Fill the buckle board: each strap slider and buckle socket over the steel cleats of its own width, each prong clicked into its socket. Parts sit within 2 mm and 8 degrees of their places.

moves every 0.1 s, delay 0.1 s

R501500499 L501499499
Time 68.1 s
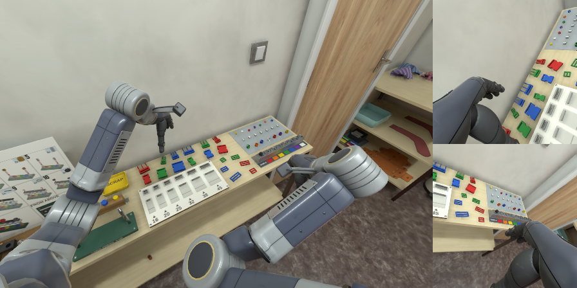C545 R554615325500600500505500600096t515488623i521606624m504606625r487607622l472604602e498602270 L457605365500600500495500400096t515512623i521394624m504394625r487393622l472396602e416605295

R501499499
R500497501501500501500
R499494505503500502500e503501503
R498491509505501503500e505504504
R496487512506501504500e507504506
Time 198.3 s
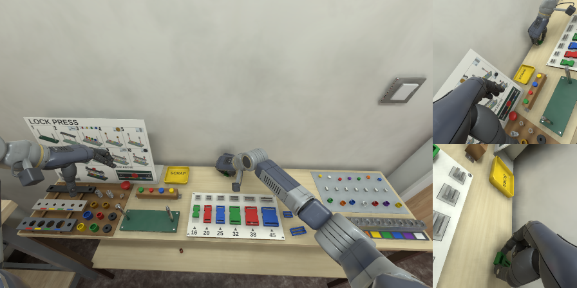C545 R510666372514595528410500543010t515529625i515563626m507544573r491540564l479539558e572615286 L412609326500600500446500416096t515512623i521394624m504394625r487393622l472396602e392612253

R501494499m500500497r500500497
R499488496m500500497l500500498
R497482491500499501500m500500497r499500497l500500498
R492479482500497500500
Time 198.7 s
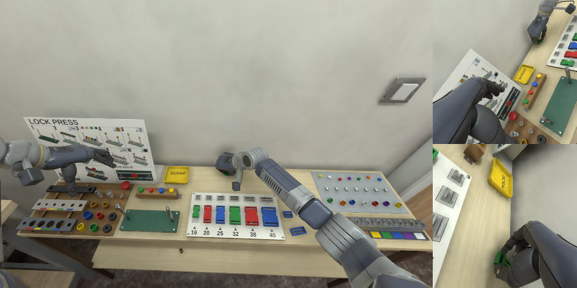C545 R510664372514595528410500543010t515529624i515564625m507544569r491540561l479540555e572614286 L412609326500600500446500416096t515512623i521394624m504394625r487393622l472396602e392612253

R486478470500494500500m500500497r500501498l500501499e508502493
R482482460500492500500e507505489
R479489454500491500500t501507499i501493499m500501498r500502499l500501499e504510486
R478495452500491500500t501508498i501491498m500501498e501512484
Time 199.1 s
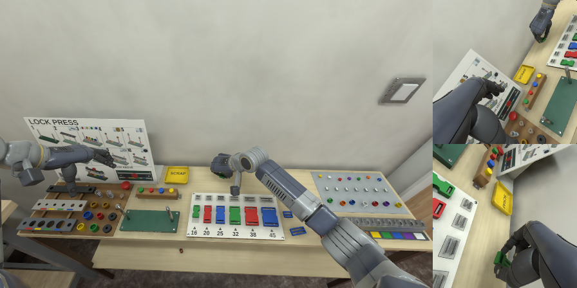C545 R504655360511595529407500536010t515529624i515564625m507544566r490541559l479540553e575616282 L412609326500600500446500416096t515512623i521394624m504394625r487393622l472396602e393612253

R478498451499491500500t500510498i501490498r499501498l500501498
R477499451499491500500t501511497i502488497m500500498r500501498
R477500451500491500500t500507498i501493498
R477501452500490500500t501506498i501494498m499500500r500501500
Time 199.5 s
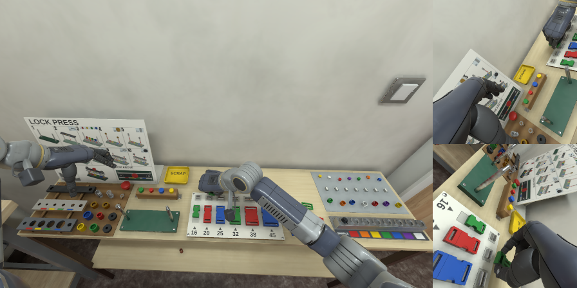C545 R493654339507595530403500522010t515529624i515563626m507545564r490542557l478541552e575622274 L412609327500600500446500416096t515512623i521394624m504394625r487393622l472396602e393612253

R477502453500490500500m500500501r500500501l500500501e495508488
R481505457500492500500t501506499e495507489
R485510466499494500500m500500501
R490512477499495500500
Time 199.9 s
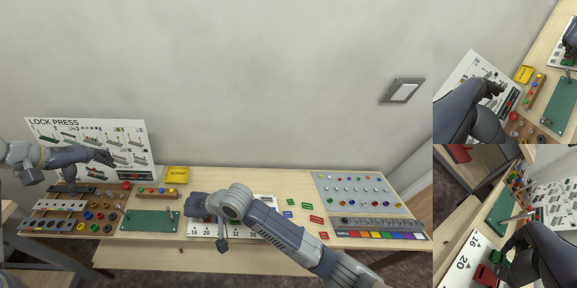C545 R483655319503595532400500509010t515529624i516564625m507545564r490543557l478542552e573627268 L412609327500600500446500416096t515512623i521394624m504394625r487393622l472396602e393612253

R494512486
R498508493500499500500
R500503497
hold
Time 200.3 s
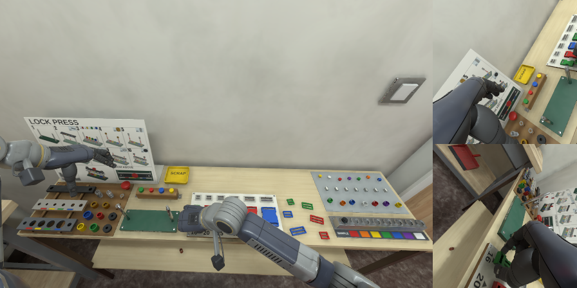C545 R479660312502595531400500504010t515528624i516563625m506545564r490542557l478542552e571629264 L412609327500600500446500416096t515512623i521394624m504394625r487393622l472396602e393612253

hold
R500503500500501500500
R500507500500502500500
R500508499
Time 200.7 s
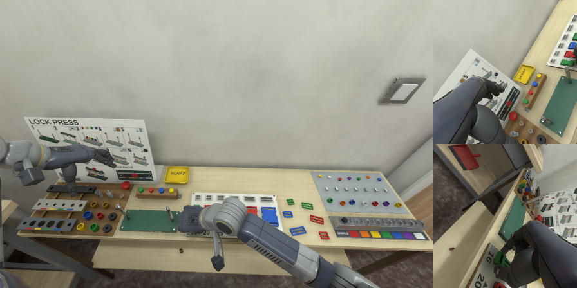C545 R479661312502595531400500504010t515528624i516563625m506545564r490542557l478542552e571629263 L412609327500600500446500416096t515512623i521394624m504394625r487393622l472396602e393612253

R501507500
R501504502
R501501504
R501499506
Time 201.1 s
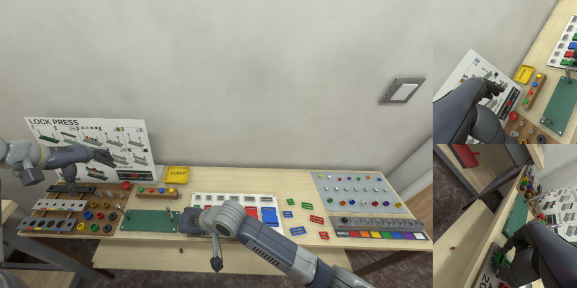C545 R479664313502595531400500505010t515528624i516563625m506545564r490542557l478542552e571629262 L412609327500600500446500416096t515512623i521394624m504394625r487393622l472396602e393612253

R501499506
hold
hold
R501499499
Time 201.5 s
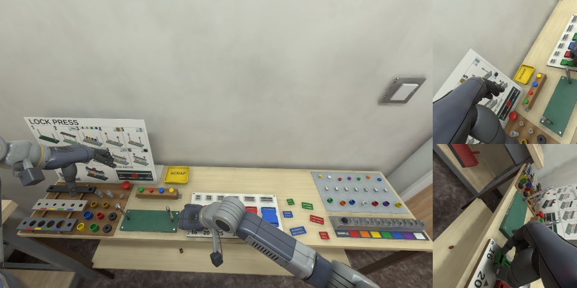C545 R479664315502595531400501505010t515528624i516563625m506545564r490542557l478542552e571628264 L412609327500600500446500416096t515512623i521394624m504394625r487393622l472396602e393612253

hold
Rt500505499i500496499
R501500500t500502500i500499500
Rt500499500i500501500
Rt500498500i500502500
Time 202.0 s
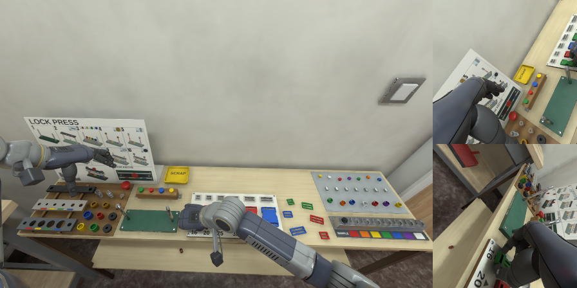C545 R479664315502595531400500505011t515528624i515564626m506545564r490542557l478542552e571628264 L412609327500600500446500416096t515512623i521394624m504394625r487393622l472396602e393612253

Rt500496500i500503500
Ri500503500
R501499498i500503500m500500502r500500502l500500501
R501499495497500501500m500499502
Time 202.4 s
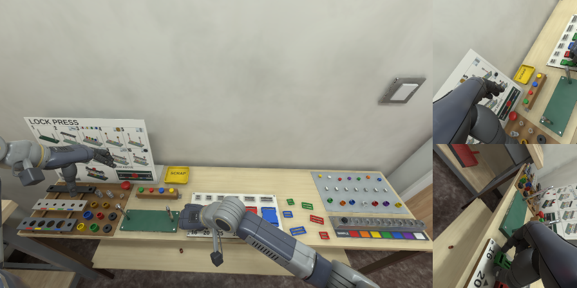C545 R479664315502595531400500505016t515525624i515568626m506545565r490542557l478542552e571628264 L412609327500600500446500416096t515512623i521394624m504394625r487393622l472396602e393612253

R500499491493500501500m500499505l501498503
R501499490491500500500m500500505r500500502l500499503
R501499490492499500500m500500503r500497504l501498505
R500500493m500500502
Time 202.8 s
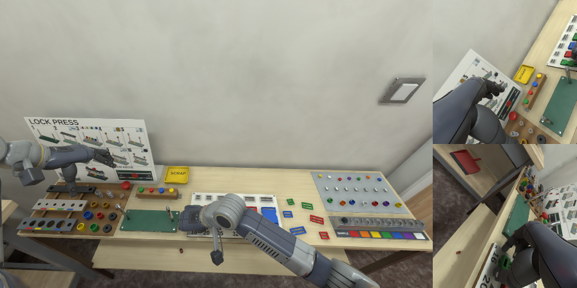C545 R479664312501598521400500505017t515524624i515569626m506544570r490542560l478540555e571628265 L412609327500600500446500416096t515512623i521394624m504394625r487393622l472396602e393612253

R501500497499500500500m500500502r500498503
Rm500500502r500500502l500500502
Rm500500502r500500502
R501499499499500500500t500505500i500495500m500500503r500501502
R501499500497500501500
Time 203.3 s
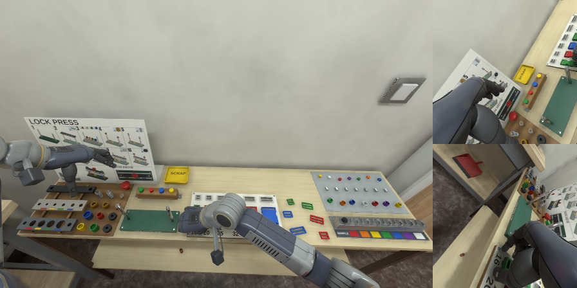C545 R479664311501598519400500505017t515524624i515569626m507543572r490540565l478539559e571628266 L412609327500600500446500416096t515512623i521394624m504394625r487393622l472396602e393612253

R501500500495500501500t500505500i500494500
R501500500494500500500t500505500i500494500
R501499500494500500500t500504500i500494500
R501499500494500501500t500504500i501494500
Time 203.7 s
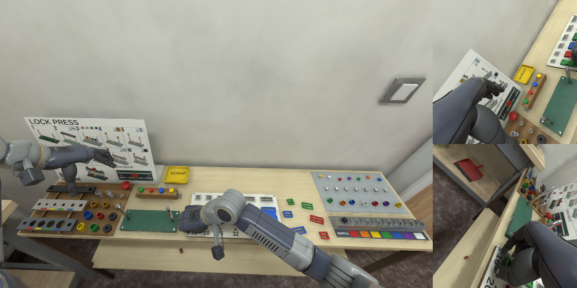C545 R479664311501599512400500505008t515530624i515563626m507543575r490540566l478539560e571627268 L412609327500600500446500416096t515512623i521394624m504394625r487393622l472396602e393612253

R501499500494499501500t500505500i501495500
R501500500494499500500t500505500
R501500501495500500500t500501500
R501499501t500505498i501494498m500500499r500500499l501500499
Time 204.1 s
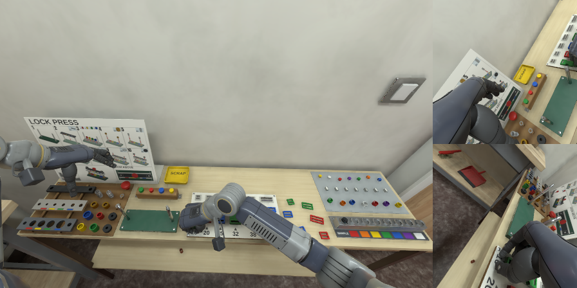C545 R479664311500600503400500504000t515536625i516557626m507544575r490541566l478539560e570625271 L412609327500600500446500416096t515512623i521394624m504394625r487393622l472396602e393612253

R501499501t500502500i500499500r499500500l501500500
R501499505
R501500509i499503501r500500501
R501500512m500500501
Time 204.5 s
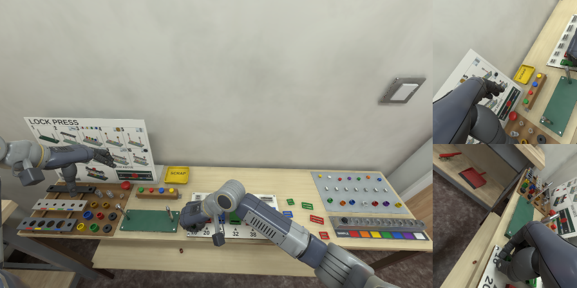C545 R479664312500600500400500504000t515538624i517555626m507544574r490540566l479539560e570625273 L412609327500600500446500416096t515512623i521394624m504394625r487393622l472396602e393612253

R501499512
R501499511
R502499512
R502499511t499500500
